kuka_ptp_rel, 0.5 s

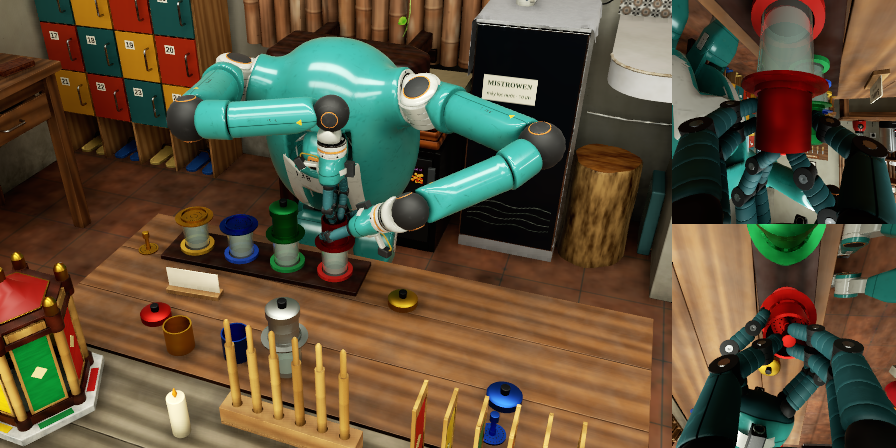R joints 122 23 -69 98 96 -96 -79, 373 111 923, 1 0 -100, -100 -2 -1, 2, tips 0 -8 145, 12 12 146, -12 10 145. L joints 88 84 -71 116 -33 58 2, 370 112 886, -35 -77 -54, 90 -43 1, 48, tips 0 33 145, 12 -33 146, -12 -31 146. Torso joints 384. Base. Camera 1580 525 1723, -80 -27 -54, -31 95 -2

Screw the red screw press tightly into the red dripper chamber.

R: PTP_REL {A1 1.45, A2 0.95, A3 -2.04, A4 0.85, A5 1.46, A6 2.00, A7 53.52}
R: GRIP(0.0)
L: PTP_REL {A1 -0.06, A2 -0.03, A3 -0.03, A4 -0.04, A5 0.00, A6 0.00, A7 -0.07}
L: GRIP(33.2)
